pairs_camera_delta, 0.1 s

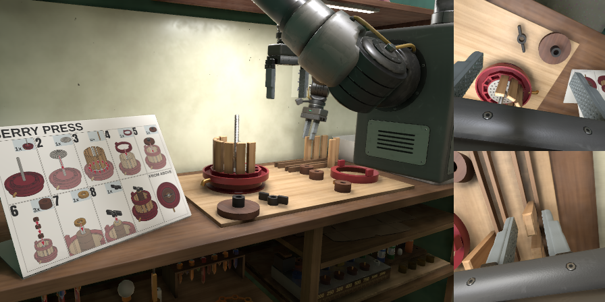R 346 -62 1506, -22 97 8, -47 -18 86, 32. L 156 -149 923, -1 98 20, -79 11 -60, 110. Base. Camera 1169, 2 -98 -20

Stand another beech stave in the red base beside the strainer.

R: position x=+0 y=+13 z=+3 rotation rx=+0.0 ry=+0.0 rz=+0.1 | L: position x=+0 y=+0 z=+0
